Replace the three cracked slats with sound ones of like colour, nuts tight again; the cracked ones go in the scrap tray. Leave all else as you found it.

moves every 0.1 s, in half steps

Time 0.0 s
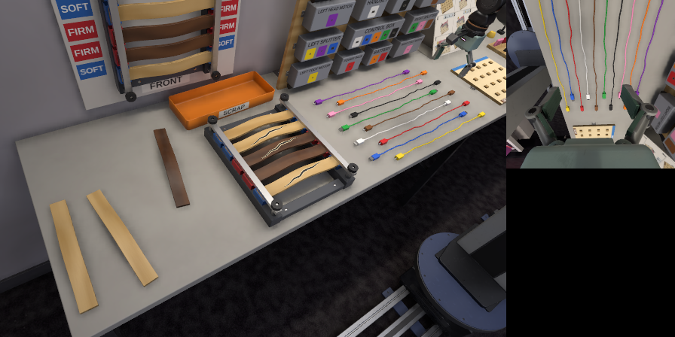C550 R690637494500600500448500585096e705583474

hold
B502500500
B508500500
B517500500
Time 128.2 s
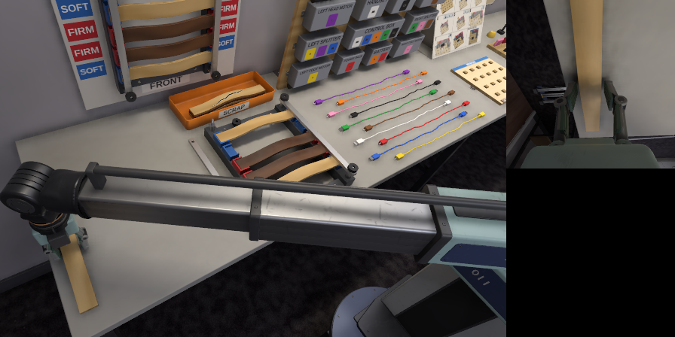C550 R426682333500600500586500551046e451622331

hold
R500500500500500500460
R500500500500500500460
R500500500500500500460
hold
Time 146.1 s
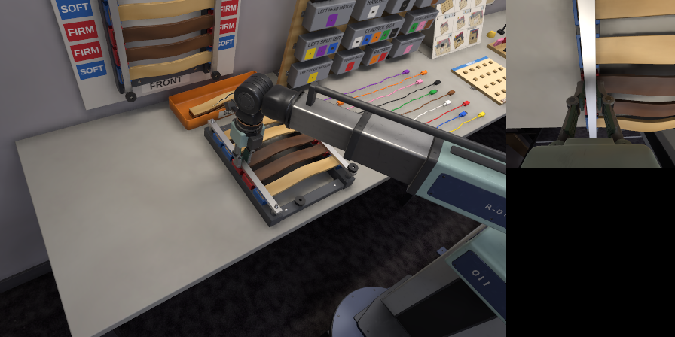C550 R520670399500600500584500554017e541611386

R492506501
R494506497
R493506495
R498506496
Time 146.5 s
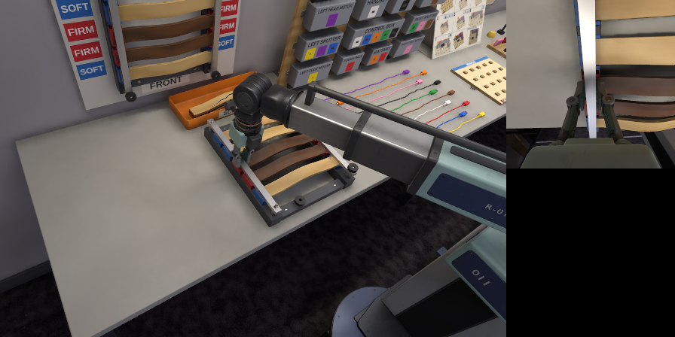C550 R520670399500600500584500554017e541611386

R502506498
R502506500
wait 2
R498506496
R495506494
R497506492
R501506492
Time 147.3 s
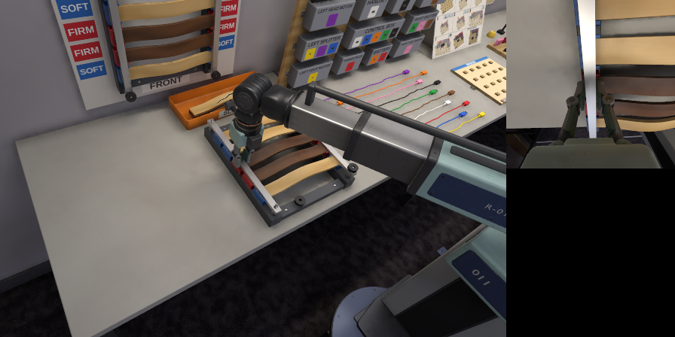C550 R520670399500600500584500554017e541611386

R505506493
R508506497
R508506501
R507506505
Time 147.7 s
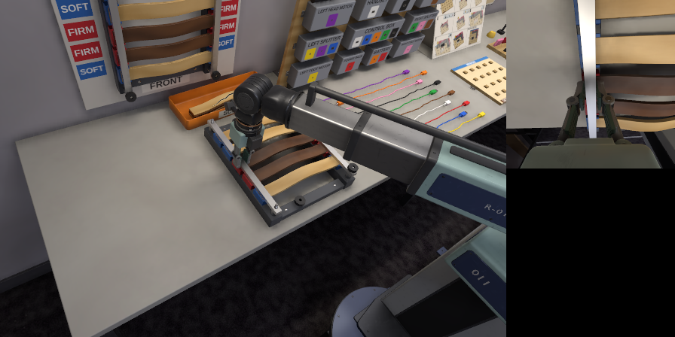C550 R520670398500600500584500554017e541611385

R503506508
R497506506
R492506505
R490506501
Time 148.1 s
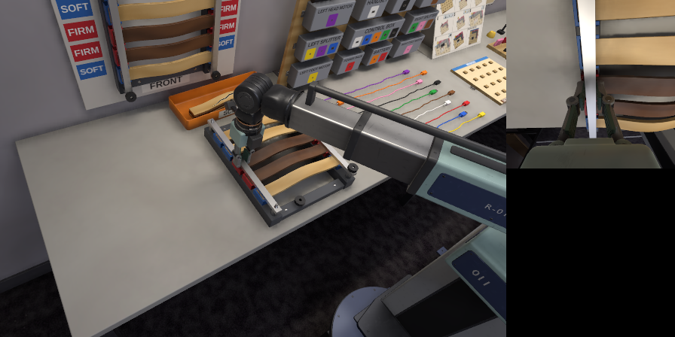C550 R520670399500600500584500554017e541611386

R492506497
R493506495
R498504496
R502504498
R502502500
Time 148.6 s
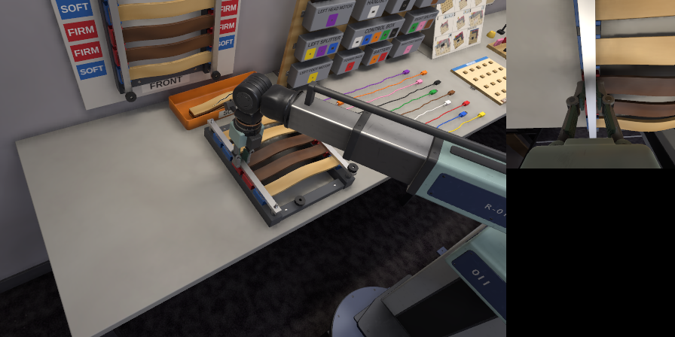C550 R520670399500600500584500554017e541611386

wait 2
R500494500
R500486500
R502476500
R502470500
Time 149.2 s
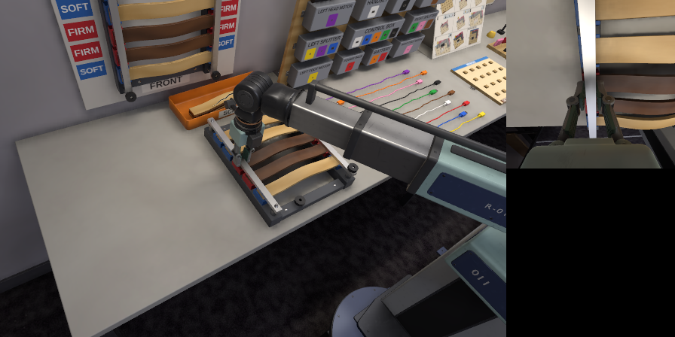C550 R520668399500600500584500554017e541609386

R500470500
R500474500
R500482500
hold
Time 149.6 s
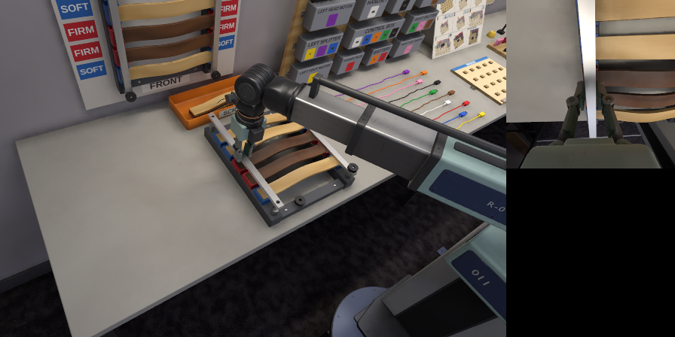C550 R520664399500600500584500554017e541605386

hold
hold
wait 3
R500508500
R500516498
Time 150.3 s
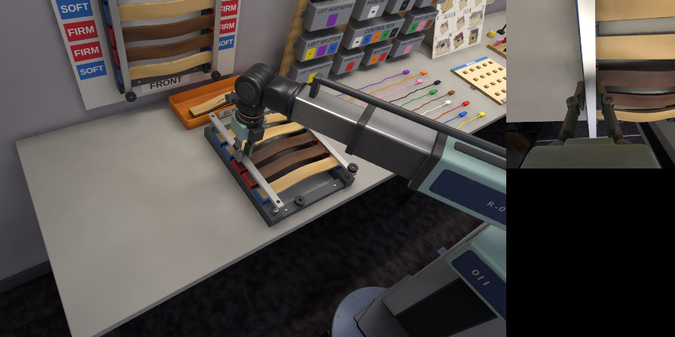C550 R520664399500600500584500554017e541605386

R498522498
R498522498
R498516500
R498508498
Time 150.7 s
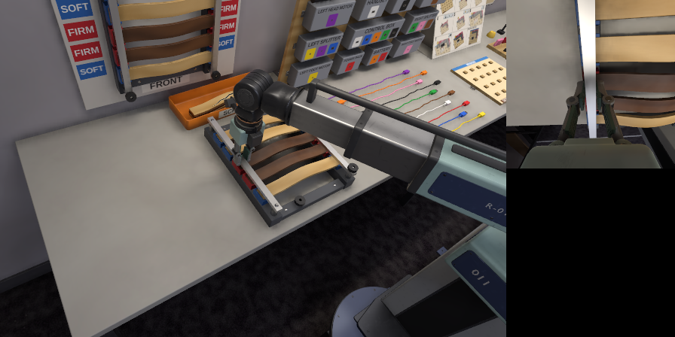C550 R520668398500600500584500554017e541609385

R498504498
R500504496
R502504498
R504504500
R504506502
hold
R500506504
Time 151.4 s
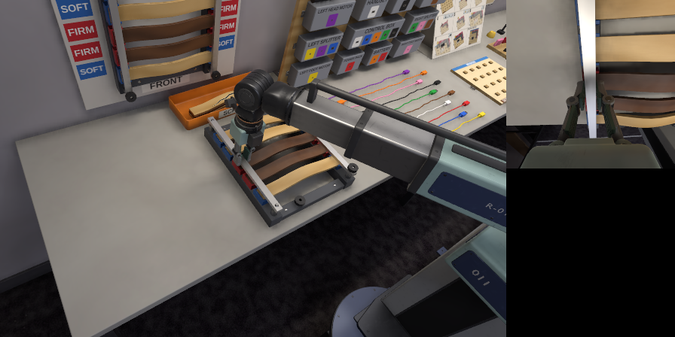C550 R520668398500600500584500554017e541609386

R498506504
hold
R496506500
R498502498
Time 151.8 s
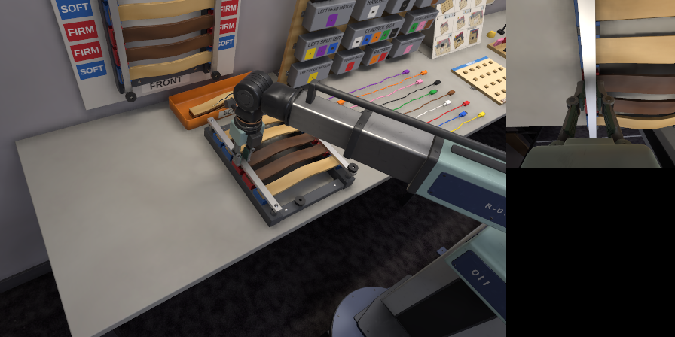C550 R520669399500600500584500554017e541609386

R500504498
R502508498
R502510498
R502508500
